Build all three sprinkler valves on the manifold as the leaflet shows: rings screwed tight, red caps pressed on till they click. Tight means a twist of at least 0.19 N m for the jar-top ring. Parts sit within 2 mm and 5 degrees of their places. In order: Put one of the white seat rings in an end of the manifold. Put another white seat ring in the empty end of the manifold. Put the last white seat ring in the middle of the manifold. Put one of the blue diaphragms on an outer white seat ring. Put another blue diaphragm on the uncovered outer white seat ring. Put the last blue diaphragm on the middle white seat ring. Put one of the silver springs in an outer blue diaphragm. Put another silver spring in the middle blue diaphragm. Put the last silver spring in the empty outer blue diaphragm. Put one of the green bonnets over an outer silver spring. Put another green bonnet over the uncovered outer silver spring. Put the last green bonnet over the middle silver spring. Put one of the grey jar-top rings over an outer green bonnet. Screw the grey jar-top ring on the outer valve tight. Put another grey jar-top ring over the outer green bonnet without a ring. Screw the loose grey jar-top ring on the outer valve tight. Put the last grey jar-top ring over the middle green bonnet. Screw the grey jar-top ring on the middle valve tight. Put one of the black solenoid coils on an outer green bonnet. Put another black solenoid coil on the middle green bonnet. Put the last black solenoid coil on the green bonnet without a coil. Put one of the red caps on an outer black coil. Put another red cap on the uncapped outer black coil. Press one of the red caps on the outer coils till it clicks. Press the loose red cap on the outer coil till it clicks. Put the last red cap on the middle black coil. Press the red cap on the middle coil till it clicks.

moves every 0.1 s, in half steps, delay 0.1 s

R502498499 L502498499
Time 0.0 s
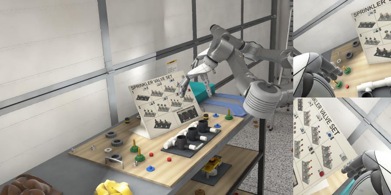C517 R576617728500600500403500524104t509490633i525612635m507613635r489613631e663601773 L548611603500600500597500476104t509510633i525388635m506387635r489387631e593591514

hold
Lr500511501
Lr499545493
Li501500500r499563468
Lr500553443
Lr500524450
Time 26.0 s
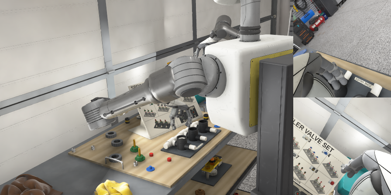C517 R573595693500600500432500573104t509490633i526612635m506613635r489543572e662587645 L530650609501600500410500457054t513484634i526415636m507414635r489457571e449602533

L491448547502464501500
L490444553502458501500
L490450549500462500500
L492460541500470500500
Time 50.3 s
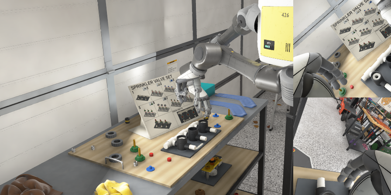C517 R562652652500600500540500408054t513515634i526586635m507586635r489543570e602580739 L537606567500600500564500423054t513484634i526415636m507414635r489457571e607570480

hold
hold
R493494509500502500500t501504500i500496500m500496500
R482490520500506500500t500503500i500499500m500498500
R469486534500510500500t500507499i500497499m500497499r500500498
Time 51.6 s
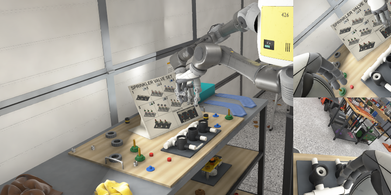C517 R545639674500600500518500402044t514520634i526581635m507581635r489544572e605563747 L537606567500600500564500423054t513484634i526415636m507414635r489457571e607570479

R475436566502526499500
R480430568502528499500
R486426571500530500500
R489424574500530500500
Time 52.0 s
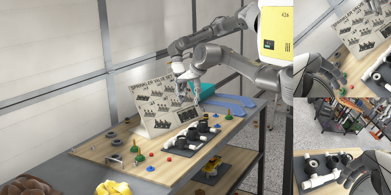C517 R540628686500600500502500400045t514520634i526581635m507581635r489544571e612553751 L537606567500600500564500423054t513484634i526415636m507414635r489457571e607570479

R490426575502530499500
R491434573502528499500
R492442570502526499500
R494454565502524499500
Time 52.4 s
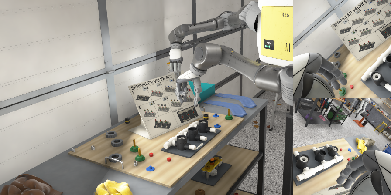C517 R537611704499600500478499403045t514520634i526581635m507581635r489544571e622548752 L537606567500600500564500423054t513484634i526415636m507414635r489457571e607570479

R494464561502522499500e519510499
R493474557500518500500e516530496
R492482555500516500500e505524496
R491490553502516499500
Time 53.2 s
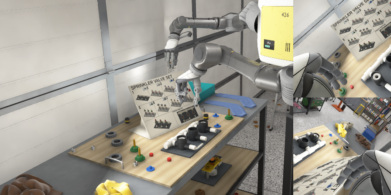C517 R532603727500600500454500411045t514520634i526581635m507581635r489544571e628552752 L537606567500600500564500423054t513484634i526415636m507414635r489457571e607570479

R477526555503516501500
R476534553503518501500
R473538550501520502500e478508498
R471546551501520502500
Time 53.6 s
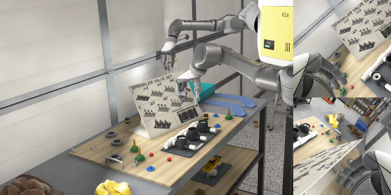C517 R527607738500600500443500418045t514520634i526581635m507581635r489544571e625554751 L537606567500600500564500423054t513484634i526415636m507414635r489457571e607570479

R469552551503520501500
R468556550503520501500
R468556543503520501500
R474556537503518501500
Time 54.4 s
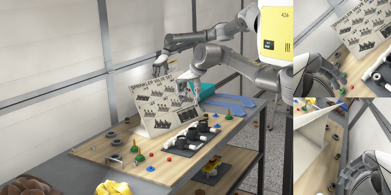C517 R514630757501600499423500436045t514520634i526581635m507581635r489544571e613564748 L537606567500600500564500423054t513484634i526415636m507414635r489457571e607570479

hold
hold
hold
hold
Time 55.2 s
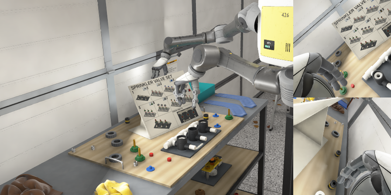C517 R513635756500600500423500436052t513517634i526585635m507585635r489544571e611566747 L534609567500600500566500425047t513481634i525418636m507417635r489457571e607571480

R476570479501490502500 L447568498501478502500t501496500i500506500m500505500
R473580476500488500500 L443578497501474502500t501497500i500504500m500505500
R472584475500486500500 L441584498499470503500i500502500m500501500
R475580476501486502500 L438584497499470503500t500494499i500503499m500504499r500500499
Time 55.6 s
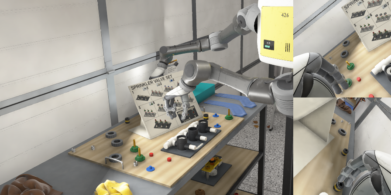C517 R507651752500600500428500430055t513515634i526587635m507587635r489544571e602575742 L522623566501600501578500437032t514474634i526426636m507426635r489457571e605579487

R479568480501490502500 L441586498499468503500t500498500i500501500m500501500r500500501
R485554485502492499500 L443584497499468503500t500498500i500502500m500502500r500500501
R491536489502494499500 L443584497499468503500t500495499i500503499m500503499r500500498
R496524491 L443584497500468504500t500501500i500499500m500499500r500500499
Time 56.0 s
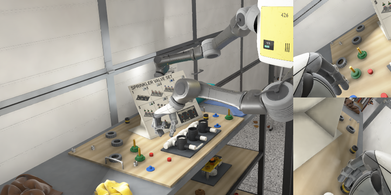C517 R502665749500600500434500425055t513515634i526587635m507587635r489544571e590584733 L509641566501600500590499456027t515471634i526428635m507428635r489457572e603589500

R500510496 L444584499500470504500i500499500m500499500r500500501
L445580499499472503500m500498501r500500502
L454570497499478503500r500500501
L464558497497482503500
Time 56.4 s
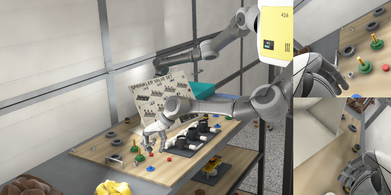C517 R502668748500600500434500425055t513515634i526587635m507587635r489544571e587585731 L497659566502600501597499475028t515472634i526428635m507427635r489457572e600596516

L478540498498488505500
L487524499500492504500
L497512497
hold
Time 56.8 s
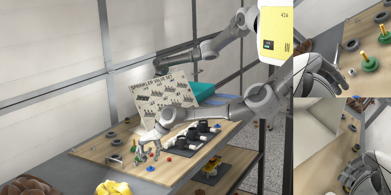C517 R502668748500600500434500425055t513515634i526587635m507587635r489544571e587585731 L492667566500600500598500482029t515472634i526428635m507427635r489457572e597597527

hold
hold
hold
R504508498t500503500i500498500m500498500
R504520498t501506500i500495500m500495500
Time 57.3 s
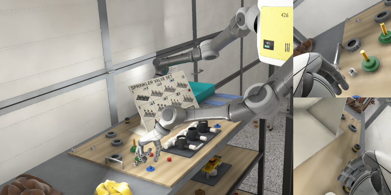C517 R502668748500600500434500425055t513515634i526587635m507587635r489544571e587585731 L492667566500600500598500483029t515472634i526428635m507427635r489457572e597598527

R503530497 L502498499
R503532497t501504500i500495500m500495500
R503524497t501503500i500495500m500495500
R504514498t500503500i500495500m500495500
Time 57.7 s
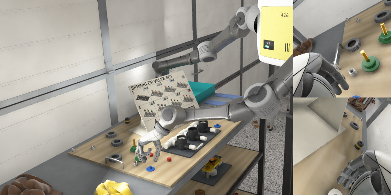C517 R502674748500600500434500425045t514521634i526581635m507582635r489544571e583587727 L492667566500600500598501483029t515472634i526428635m507427635r489457572e597598528

R504504498t500503500i500495500m500495500
Rt500503500i500495500m500495500
Rt500503500i500495500m500495500
Rt501503500i500495500m500495500
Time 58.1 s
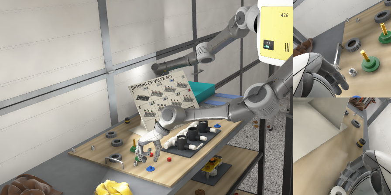C517 R502676748500600500434500425036t514524634i526576635m507576635r489544571e580588725 L492667566499600500598501483029t515472634i526428635m507427635r489457572e597598528

Rt500499500i500500499m500495500
Rt500502500i500499500m500499500
Rt501508499i499497499m500499499r500500498
Rt501510498i499496499m500499498r500500497
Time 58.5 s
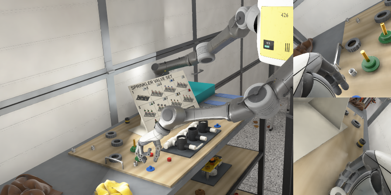C517 R502676748500600500434500425033t514523634i526573635m507571636r489544571e581588725 L492667566500600500598501483029t515472634i526428635m507427635r489457572e597598528

Rt501507499m500498499r500500497
Rt500507499m500497499r500500497
R502486495t500507499i500495499r500500497
R500474489501498502500t500507498r500500497
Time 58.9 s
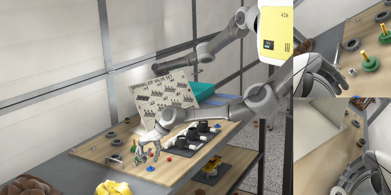C517 R502676748500600500434500425031t514525634i525573635m507573635r489544568e581588725 L492667566500600500598501483029t515472634i526428635m507427635r489457572e597598528

R496458474t500508498r500500497e527490524
R490444459500496500500t500508498r500501497e528484525
R483432447498496501500t500509499i499495499m499496499r500501497e521480524
R475428439498496501500t500510498i499494499
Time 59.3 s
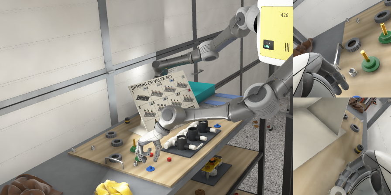C517 R500669744500600501436501424031t515526634i526573635m507572635r489544564e587586730 L492667566500600500598500483029t515472634i526428635m507427635r489457572e597597528

R468426433498494501500t500510498r500501498
R465426430t501511498i499493499m500495499
R461426432498496501500t500511498r500501499
R458426429t500511498r500501499
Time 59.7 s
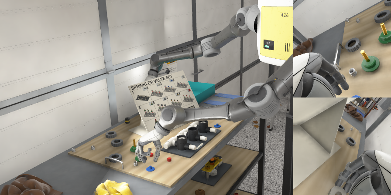C517 R493654730500600500438500422030t515526634i526573635m506572635r489545561e589581734 L492667566500600500598500483029t515472634i526428635m507427635r489457572e597597528

R456430429500498500500t500511498
R459434430t500511498
R456436429t500511498
R453436428t500511497
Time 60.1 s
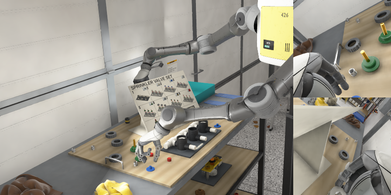C517 R485642717500600501439501421030t514526634i526572636m506571635r489546560e583577734 L492667566500600500598501483029t515472634i526428635m507427635r489457572e597597528

R453440428t500512497
R453442428498502501500t500511497
R452442425499504503500t500511498
R450444421499504503500t500511498
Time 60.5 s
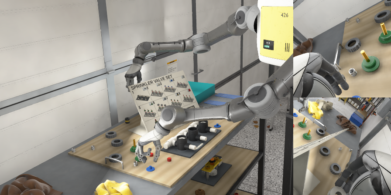C517 R475630703500600500439501421030t515526634i526572636m506571635r489546560e574574730 L492667566500600500598501483029t515472634i526428635m507427635r489457572e597597528

R454452424498506501500t500511498
R460458430498506501500t500511498
R466464432501506502500t500511498
R469466435501506502500t500511498
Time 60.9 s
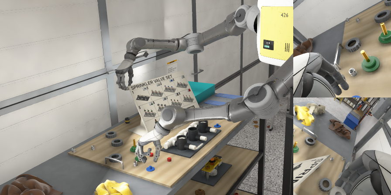C517 R463619686500600500436500423030t515526634i526572636m506571635r489546560e563573723 L492667566500600500598501483029t515472634i526428635m507427635r489457572e597597528

R473472440500508500500t500511498
R478478442498508501500t500511498
R484482444499508503500t500511498
R490486444501508502500t500511498
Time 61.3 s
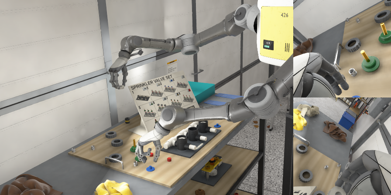C517 R457613673500600500432500427030t514526634i526572636m506571635r489546560e556573716 L492667566499600500598501483029t515472634i526428635m507427635r489457572e597598528

R495490446501508502500t500511498
R502496447500508500500t500511498
R506498452498508501500t500511498
R514502455498508501500t500511498
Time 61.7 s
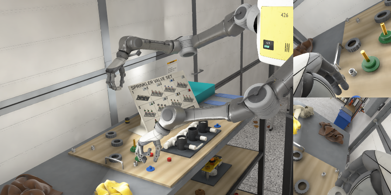C517 R454612662500600500428500431030t514526634i526572636m506571635r489546560e553575711 L492667566500600500598501483029t515472634i526428635m507427635r489457572e597598528

R522508459501510502500t500511497
R528512458501510502500t500511497i499493498
R536516457500512500500t499511498
R542518461500514500500t499511498
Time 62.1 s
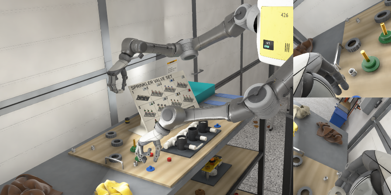C517 R458614653499600500423499436030t515526634i526572636m506571635r489546560e554579709 L492667566500600500598500483029t515472634i526428635m507427635r489457572e597598528

R547520468500514500500t499511498
R551522471500514500500t499512497
R556524473500516500500t499512497
R563528474500518500500t499512497
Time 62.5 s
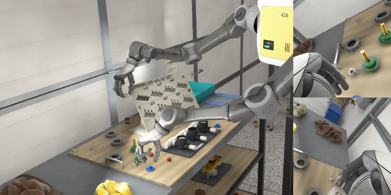C517 R467618646499600500417499445030t514525634i526572635m506571635r489546560e559586709 L492667566500600500598500483029t515472634i526428635m507427635r489457572e597598528

R568530476500520500500t499511498
R573532477499520498500t499511498
R578534479499522498500t499511498
R585536480502524499500t499512497
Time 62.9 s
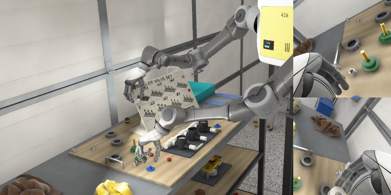C517 R480625641499600499410499457030t514525634i526572635m506571635r489546560e568595709 L492667566500600500598500483029t515472634i526428635m507427635r489457572e597597528

R592538482502528499500t499512497
R593538484500528500500t499512497
R563526490500518500500t499511498i498493498
R526510496t499511498
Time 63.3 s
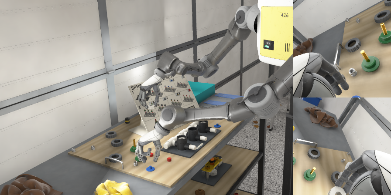C517 R498632637499600499403499475030t514526634i526572635m506571635r489546560e581606707 L492667566500600500598500483029t515472634i526428635m507427635r489457572e597597528

Rt499511498
R500498500501500497500t499512498
R502498499t499512498
Rt499512498
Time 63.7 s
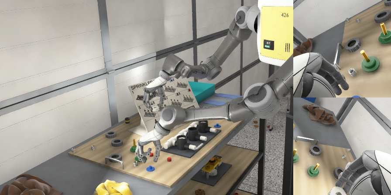C517 R501634637499600499402499478030t514525634i525572635m506571635r489546560e583608706 L492668566500600500598500483029t515472634i526428635m507427635r489457572e597597528

R512500497t499512497
R545516494502512499500t499512497
R583534492502524499500t499512497
R606542489500530500500t499512498e580548478
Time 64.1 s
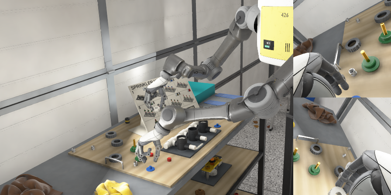C517 R504635637500600500402500481030t514525634i525572635m506571635r489546560e585609706 L492667566500600500598500483029t515472634i526428635m507427635r489457572e597597528

R610542490500532500500t498512498e585544476
R607542493500532500500t498512498
R601542493502528499500t498512497
R586540495502524499500t498512497
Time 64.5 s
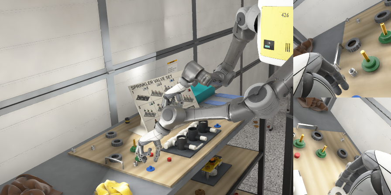C517 R526644635500600499400500503030t514525634i525572635m506571635r489546560e604619701 L492667566499600500598501483029t515472634i526428635m507427635r489457572e597597528

R569534495502518499500t498512497
R549526497502512499500t498512497m501497498
R532518498500508500500t498512498
R515510500t498512498
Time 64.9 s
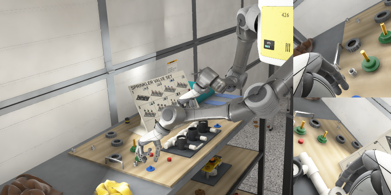C517 R540651634499600500401499517030t514525634i525572635m507571635r489546560e618623697 L492667566500600500598501483029t515472634i526428635m507427635r489457572e597597528

R506504500t498511497m500496499
Rt498512497
Rt498512497
R506498498t498512498
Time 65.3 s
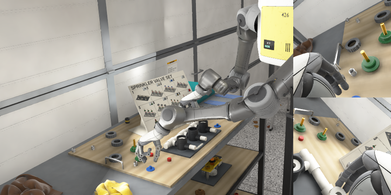C517 R542653634500600500402500519030t514525634i525572635m507571635r489546560e621623697 L492667566500600500598500483029t515472634i526428635m507427635r489457572e597597528

R513502490t498512498e496502495
R520510481t498512498e500506489
R521518478t498512497e507508484
R518522482t498512497e509506485
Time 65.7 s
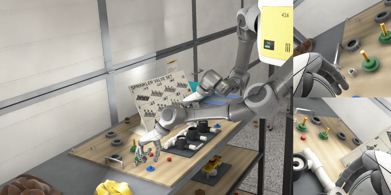C517 R544654633500600500402500519030t514525634i525572635m507571635r489546560e621623696 L492667566499600500598501483029t515472634i526428635m507427635r489457572e597597528

R514520488t498512497e507502491
R507518495t498512497e503500497
R504516498499500498500t497512497e499500498
R503514501t497511498e499500498
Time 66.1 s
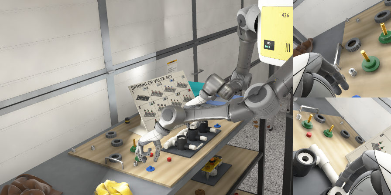C517 R546659630500600500402500519030t514525634i525572635m507571635r489546560e623624695 L492667566499600500598501483029t515472634i526428635m507427635r489457572e597597528

Rt497511498e499500498
Rt497512497m500497499
Rt497512497
Rt497512497
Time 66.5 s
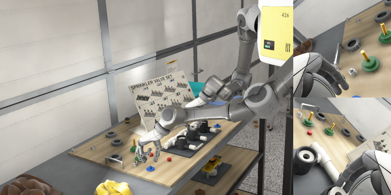C517 R546660630500600500402500519030t514525634i525572635m507571635r489546560e624624695 L492667566499600500598501483029t515472634i526428635m507427635r489457572e597597528

Rt498509499i500495499m500498500
Rt499503500i500498500m500499500
R504498498t500499500i500501500m500501500
hold
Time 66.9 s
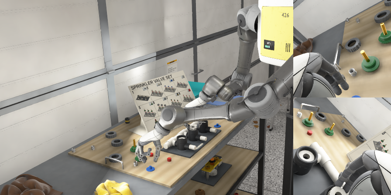C517 R546660630500600500402500519031t514525634i526572635m507571635r489546560e624624695 L492667566500600500598501483029t515472634i526428635m507427635r489457572e597597528

Rt500499500i499501500m500501500
Ri499501500m500501500
R502496499t500497500i500503500m500504500
R502490499t499494500i500509500m500511501r500499503
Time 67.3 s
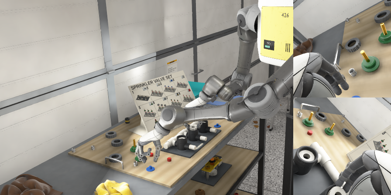C517 R546660630501600500402501519034t514523634i525574636m507572635r489546560e624624695 L492667566500600500598501483029t515472634i526428635m507427635r489457572e597597528

R502480499501500502500t499492500i500511500m500513501r500498506
R502468499i500508500m500509500r500498508
R502462499t500498500r500498507
R502466499r500499505
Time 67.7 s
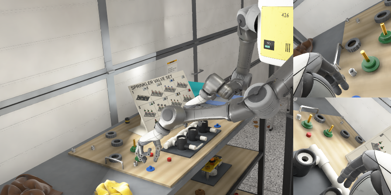C517 R546657630500600500402500519053t513516634i525585636m507585635r489544566e623624694 L492667566500600500598501483029t515472634i526428635m507427635r489457572e597597528

R504476498
R504486498
hold
hold
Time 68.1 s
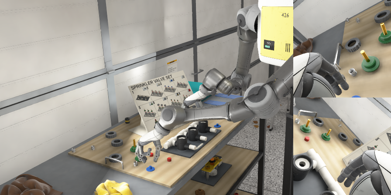C517 R546652630500600500402500519053t513516634i525585636m507586635r489543571e622625694 L492667566500600500598501483029t515472634i526428635m507427635r489457572e597597528

hold
R506500509500508500500t501504500i500496500m500497500e501498502 L503508501t500497500i500503500m500504500
R512502523500516500500t501507500i500493500m500494500 L503520501t501495500i500504500m500505500
R521504546500526500500t502510500i500490500m500491500 L503528501i500504500m500505500
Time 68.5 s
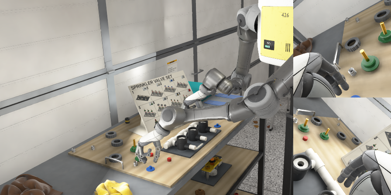C517 R546652631500600500403500522050t513518634i525583636m507584635r489543571e622625694 L492669566500600500598500482025t515471634i526429635m507429636r489457572e597597529

R528506564500536500500t501506500i500495500m500490500 L504530500t501496500i500505500m500505500
R533508580500546500500t501504500i500494500m500496500 L504524500t500497500i500504500m500505500
R535510591502550499500t501503500m500496500e562494503 L504516498t500497500i500505500m500505500
R537510597503550501500m500499500e559490508 Lt501497500i500505500m500505500
